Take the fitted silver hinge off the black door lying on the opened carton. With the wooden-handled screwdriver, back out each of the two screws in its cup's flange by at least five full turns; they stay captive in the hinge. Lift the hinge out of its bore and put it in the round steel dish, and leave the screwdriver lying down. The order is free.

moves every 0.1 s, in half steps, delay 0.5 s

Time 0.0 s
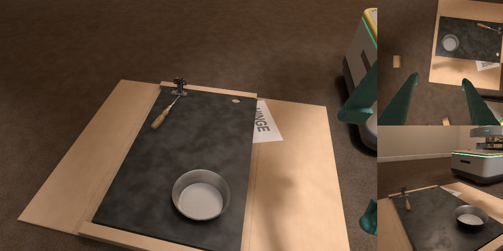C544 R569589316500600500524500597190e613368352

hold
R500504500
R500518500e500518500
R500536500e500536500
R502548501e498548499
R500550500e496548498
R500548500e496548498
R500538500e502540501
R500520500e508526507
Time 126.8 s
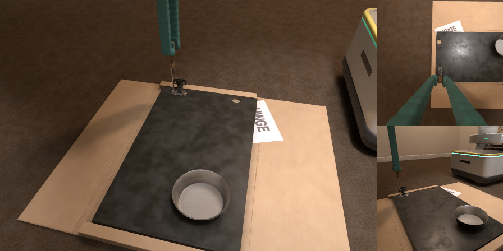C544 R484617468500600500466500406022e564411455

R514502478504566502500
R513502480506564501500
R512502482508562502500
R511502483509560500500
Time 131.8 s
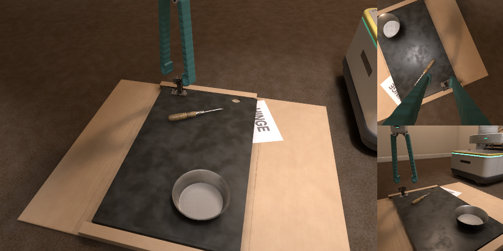C544 R489635455500600499422500563080e557421449

hold
R500498500502500501500
hold
R500504500500500500496
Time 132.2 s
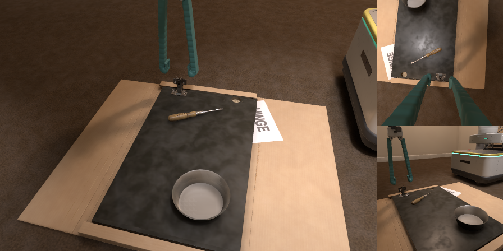C544 R490641468500600499403501526080e555426458

R500522500
R500542500
R500548500
R500542500
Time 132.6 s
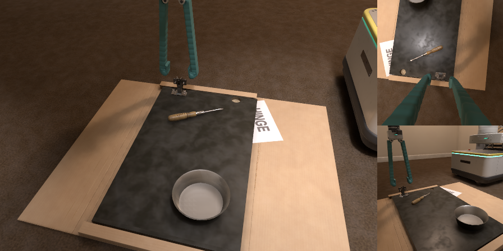C544 R490643469500600500403500524080e555427459

R500530500
R500520500501500503460
R500510500502500501460
R500504500500500500460
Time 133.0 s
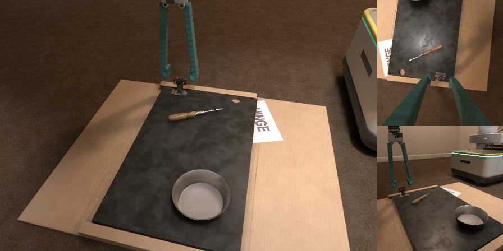C544 R490648469501600500403501524080e553431459

R500500500500500500460
R500498500500500500460
R500498500500500500490
R500500500500500500490
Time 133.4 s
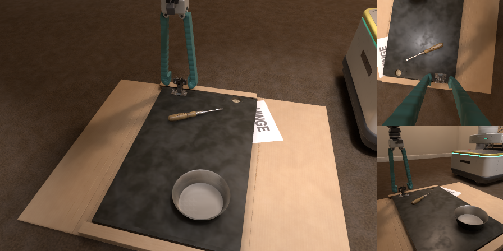C544 R490655469500600500403500524071e550436459

R500500500500500500490
R500498500
R500490500
R500480500
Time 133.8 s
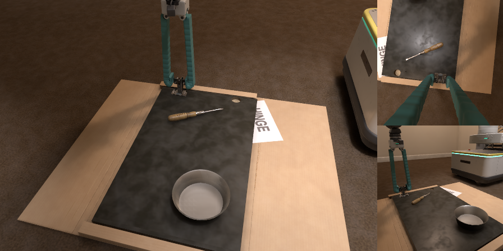C544 R490655469500600500403500524053e550437459

R500470500
R500468500
R500478500
hold
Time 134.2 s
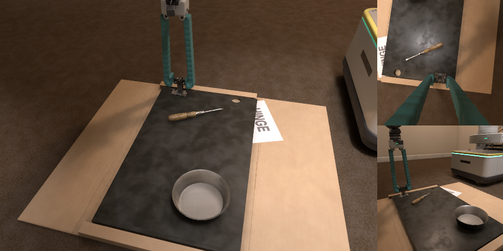C544 R490655469500600500403500524052e550437459

hold
hold
R502476483
R506452460
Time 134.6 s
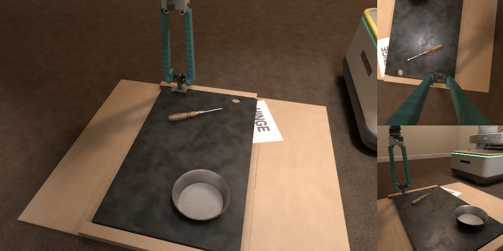C544 R490650469500600500403500524052e552432459

R510440421
R516450388
R518458373
R520466369
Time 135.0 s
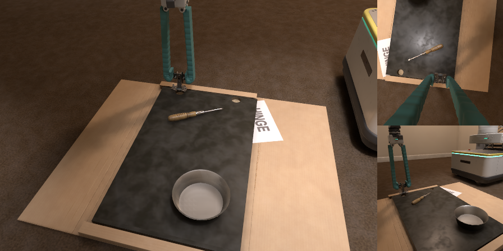C544 R490649469500600500403500524052e552432459

R521476367
R519478367
R519482367
R521486367
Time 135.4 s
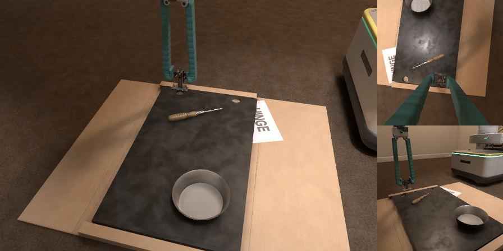C544 R492639454499600501403499524052e556422447

R520490365
R520490365
R520494365
R520496365
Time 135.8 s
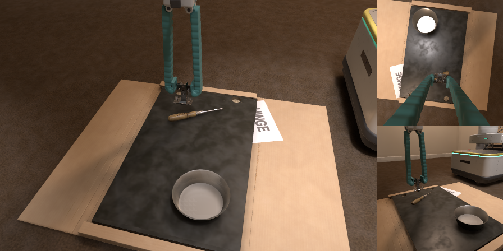C544 R496633426500600502403499524052e559415427

R520500365
R519502367
R519510367
R519518371
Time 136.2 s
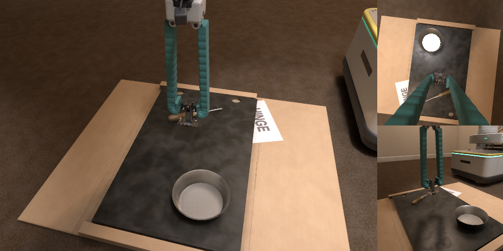C544 R500631398500600502403499524052e563413407

R517528400
R509530434
R504520468
hold
